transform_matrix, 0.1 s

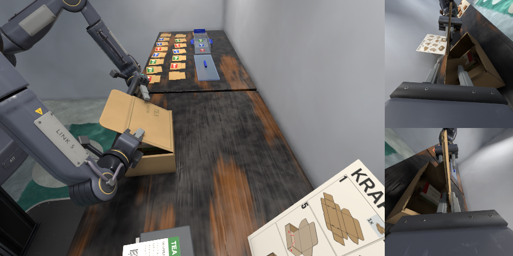R 548 -66 917, 28 94 -19, 53 1 85, 8. L 546 118 915, 29 -94 -18, -53 0 -85, 45. Base. Camera 664 -554 1307, 7 79 -61, 99 -11 -2
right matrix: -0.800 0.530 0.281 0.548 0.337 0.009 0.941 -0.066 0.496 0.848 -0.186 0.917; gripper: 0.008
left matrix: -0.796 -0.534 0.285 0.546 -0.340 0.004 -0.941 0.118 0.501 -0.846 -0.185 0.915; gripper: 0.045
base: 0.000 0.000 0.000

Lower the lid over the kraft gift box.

right matrix: -0.797 0.533 0.283 0.548 0.337 0.004 0.941 -0.066 0.500 0.846 -0.183 0.916; gripper: 0.000
left matrix: -0.796 -0.533 0.287 0.546 -0.340 0.003 -0.940 0.143 0.501 -0.846 -0.184 0.915
